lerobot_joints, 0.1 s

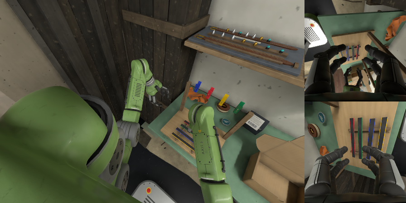R joints -38 -21 92 36 129 109 7, 511 45 171, 40 -4 -92, -91 10 -40, 34, tips 18 -25 146, 18 25 147, -18 25 147, -18 -25 147. L joints 29 -10 75 55 147 153 -86, 519 295 222, 25 -40 -88, 95 -8 31, 45, tips 18 31 147, 18 -31 147, -18 -31 147, -18 31 147. Torso joints 738. Base. Camera 100 41 782, 51 40 -76, 61 -79 -1
{"right_j1.pos": -38.3, "right_j2.pos": -20.8, "right_j3.pos": 92.3, "right_j4.pos": 35.6, "right_j5.pos": 128.9, "right_j6.pos": 108.6, "right_j7.pos": 7.0, "right_grip.pos": 27, "right_thumb_x.pos": 18.4, "right_thumb_y.pos": -25.3, "right_thumb_z.pos": 146.4, "right_index_x.pos": 18.4, "right_index_y.pos": 24.5, "right_index_z.pos": 146.8, "right_middle_x.pos": -18.4, "right_middle_y.pos": 24.8, "right_middle_z.pos": 146.8, "right_ring_x.pos": -18.4, "right_ring_y.pos": -24.6, "right_ring_z.pos": 146.8, "left_j1.pos": 28.7, "left_j2.pos": -9.7, "left_j3.pos": 74.7, "left_j4.pos": 55.3, "left_j5.pos": 147.2, "left_j6.pos": 152.8, "left_j7.pos": -86.4, "left_grip.pos": 36, "left_thumb_x.pos": 18.4, "left_thumb_y.pos": 30.7, "left_thumb_z.pos": 146.6, "left_index_x.pos": 18.4, "left_index_y.pos": -30.8, "left_index_z.pos": 146.5, "left_middle_x.pos": -18.4, "left_middle_y.pos": -30.7, "left_middle_z.pos": 146.5, "left_ring_x.pos": -18.4, "left_ring_y.pos": 30.8, "left_ring_z.pos": 146.5, "t1.pos": 738.4, "forward.pos": 0.0, "left.pos": 0.0, "turn_left.pos": 0.0}

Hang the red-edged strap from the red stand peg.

{"right_j1.pos": -34.2, "right_j2.pos": -11.3, "right_j3.pos": 84.3, "right_j4.pos": 29.9, "right_j5.pos": 134.1, "right_j6.pos": 106.7, "right_j7.pos": 5.1, "right_grip.pos": 27, "right_thumb_x.pos": 18.4, "right_thumb_y.pos": -25.2, "right_thumb_z.pos": 146.4, "right_index_x.pos": 18.4, "right_index_y.pos": 24.9, "right_index_z.pos": 146.9, "right_middle_x.pos": -18.4, "right_middle_y.pos": 25.2, "right_middle_z.pos": 146.9, "right_ring_x.pos": -18.4, "right_ring_y.pos": -24.9, "right_ring_z.pos": 146.9, "left_j1.pos": 28.6, "left_j2.pos": -9.7, "left_j3.pos": 74.8, "left_j4.pos": 55.4, "left_j5.pos": 147.2, "left_j6.pos": 152.8, "left_j7.pos": -86.4, "left_grip.pos": 36, "left_thumb_x.pos": 18.4, "left_thumb_y.pos": 30.6, "left_thumb_z.pos": 147.0, "left_index_x.pos": 18.4, "left_index_y.pos": -31.1, "left_index_z.pos": 145.8, "left_middle_x.pos": -18.4, "left_middle_y.pos": -31.1, "left_middle_z.pos": 145.8, "left_ring_x.pos": -18.4, "left_ring_y.pos": 31.1, "left_ring_z.pos": 145.8, "t1.pos": 738.4, "forward.pos": -0.2, "left.pos": 0.0, "turn_left.pos": 0.0}
